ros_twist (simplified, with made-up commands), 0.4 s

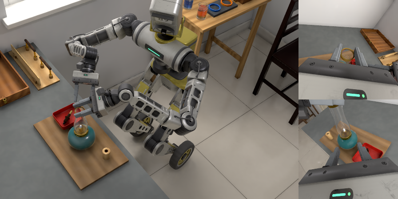R 524 -37 930, 65 51 -56, 62 -79 0, 55. L 617 39 1003, 75 -55 -38, -57 -82 7, 38. Base. Camera 1226 853 2197, -54 -41 -74, -67 73 9

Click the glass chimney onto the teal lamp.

right_twist: {linear: {x: 0.000, y: 0.000, z: 0.000}, angular: {x: 0.00, y: 0.00, z: 0.00}}
right_gripper: {position: 0.055}
left_twist: {linear: {x: -0.001, y: 0.000, z: 0.001}, angular: {x: 0.00, y: -0.01, z: 0.00}}
left_gripper: {position: 0.066}
cmd_vel: {linear: {x: 0.000, y: 0.000}, angular: {z: 0.000}}
